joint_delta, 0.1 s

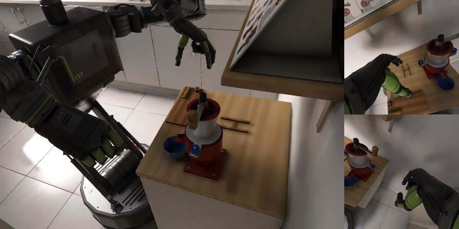R joints 91 58 -59 102 -93 84 -148, 497 -233 323, -5 17 -98, 96 28 0, 14, tips 18 26 107, 17 68 108, 6 43 74, -10 40 66, -21 39 60. L joints 85 55 -55 133 69 -104 94, 419 192 278, 9 -24 -97, -93 -38 0, 90, tips 15 6 125, 24 -100 125, 6 -99 125, -10 -40 66, -21 -39 59. Torso joints 337. Base. Camera 817 -362 686, -51 53 -68, 78 61 -10

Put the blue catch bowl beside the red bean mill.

R506502490500503495500501t500499500i500501500m500500499r500500500l501500500 L580528485459573501415499t500500500m500500500r500500500l500501499 B500500500
